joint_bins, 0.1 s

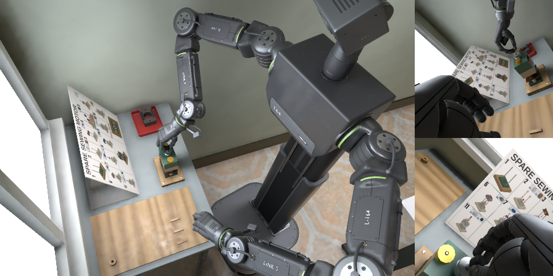R joints 60 70 -110 125 7 -60 101, 390 -279 188, 0 0 -100, 98 -19 0, 9, tips 13 29 104, 20 51 105, 5 50 105, -9 35 47, -18 35 43. L joints 93 42 -133 107 28 6 46, 443 63 256, 7 -28 -96, -24 92 -29, 19, tips 13 -23 105, 20 -55 106, 6 -55 105, -8 -34 55, -18 -33 50. Torso joints 940. Base. Camera 661 303 1220, -34 -44 -83, -85 52 8

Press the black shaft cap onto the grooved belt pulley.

128 128 128 128 128 128 128 0 128 128 128 128 128 128 128 128 128 128 128 128 128 128 128 128 128 128 128 128 128 128 63 128 128 128 128 128 128 128 128 128 128 128 128 128 128 128 128 128 128 128
